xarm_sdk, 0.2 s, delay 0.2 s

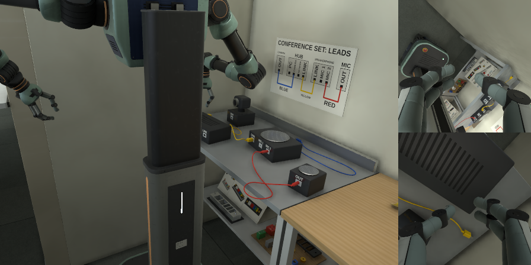R 366 -378 131, 0 0 -100, 70 71 0, 28, tips 0 -23 145, 12 22 146, -12 22 146. L 373 346 179, 13 -57 -81, 59 -62 52, 30, tips 0 24 146, 12 -23 147, -12 -23 147. Base. Camera -962 381 608, 80 -45 -39, -48 -88 3
right.set_servo_cartesian([366.3, -378.4, 131.2, -179.9, 0.0, 135.4])
right.set_gripper_position(187)
right.move_thumb(0.0, -22.8, 145.1)
right.move_index(11.5, 21.8, 146.5)
right.move_middle(-11.5, 22.1, 146.4)
left.set_servo_cartesian([373.3, 346.1, 178.6, 147.2, 14.6, 34.2])
left.set_gripper_position(200)
left.move_thumb(0.0, 23.9, 145.6)
left.move_index(11.5, -22.8, 146.8)
left.move_middle(-11.5, -22.8, 146.8)
base.move(0.0, 0.0, 0.0)

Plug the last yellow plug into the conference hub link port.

right.set_servo_cartesian([420.8, -423.7, 120.7, -174.6, 5.5, 155.7])
right.set_gripper_position(188)
right.move_thumb(0.0, -22.4, 145.3)
right.move_index(11.5, 21.5, 146.7)
right.move_middle(-11.5, 21.6, 146.5)
left.set_servo_cartesian([374.4, 346.3, 178.1, 147.3, 14.7, 34.2])
left.set_gripper_position(204)
left.move_thumb(0.0, 24.4, 146.0)
left.move_index(11.5, -23.1, 146.9)
left.move_middle(-11.5, -23.1, 146.9)
